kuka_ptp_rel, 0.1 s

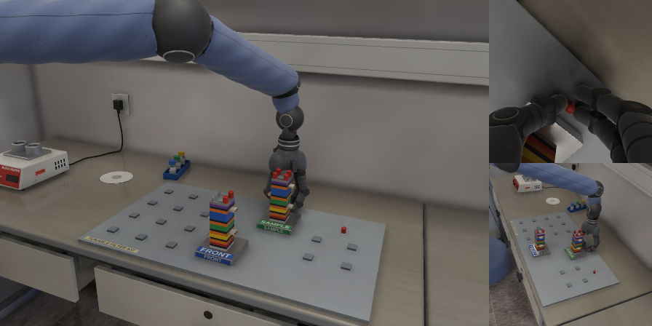R joints 98 44 -122 67 -67 14 141, 907 -541 33, 2 -1 -100, 90 -44 2, 7, tips 0 -16 176, 15 14 178, -15 15 178. Torso joints 673. Base. Camera 77 -1228 552, 65 68 -34, 73 -68 2

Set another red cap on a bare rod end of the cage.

PTP_REL {A1 -0.02, A2 -0.03, A3 -0.01, A4 -0.06, A5 0.00, A6 0.03, A7 -0.02}
GRIP(0.0)
SET_thumb({thumb_x 0.0, thumb_y -1.6, thumb_z 0.1})
SET_index({index_x 0.0, index_y -1.5, index_z 0.5})
SET_middle({middle_x 0.0, middle_y 1.7, middle_z -0.3})
